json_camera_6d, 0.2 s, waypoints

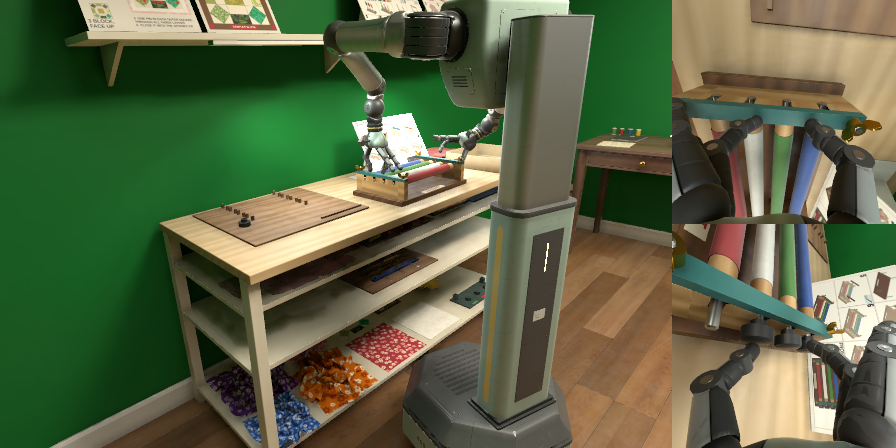R 499 -308 1953, -81 58 8, -55 -80 22, 54, tips 0 -38 145, 23 99 132, 0 34 146, -23 102 129. L 160 -217 1698, 7 94 32, -68 -19 71, 49, tips 0 34 145, 23 -102 129, 0 -33 147, -23 -101 131. Base. Camera 503, -5 -94 -34
{"right": {"position": [0.499, -0.308, 1.953], "rotation": [-0.192, -0.139, -0.972, -0.555, -0.801, 0.224], "gripper": 0.054, "thumb": [0.000, -0.038, 0.145], "index": [0.023, 0.099, 0.132], "middle": [0.000, 0.034, 0.146], "ring": [-0.023, 0.102, 0.129]}, "left": {"position": [0.160, -0.217, 1.698], "rotation": [-0.734, 0.268, -0.624, -0.675, -0.194, 0.712], "gripper": 0.049, "thumb": [0.000, 0.034, 0.145], "index": [0.023, -0.102, 0.129], "middle": [0.000, -0.033, 0.147], "ring": [-0.023, -0.101, 0.131]}, "base": [0.000, 0.000, 0.000]}

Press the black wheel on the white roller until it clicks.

{"right": {"position": [0.489, -0.305, 1.948], "rotation": [-0.178, -0.169, -0.969, -0.533, -0.811, 0.240], "gripper": 0.050, "thumb": [0.000, -0.033, 0.145], "index": [0.023, 0.103, 0.128], "middle": [0.000, 0.035, 0.146], "ring": [-0.023, 0.102, 0.129]}, "left": {"position": [0.160, -0.214, 1.697], "rotation": [-0.728, 0.268, -0.631, -0.680, -0.172, 0.712], "gripper": 0.053, "thumb": [0.000, 0.038, 0.146], "index": [0.023, -0.102, 0.129], "middle": [0.000, -0.033, 0.147], "ring": [-0.023, -0.103, 0.129]}, "base": [0.000, 0.000, 0.000]}
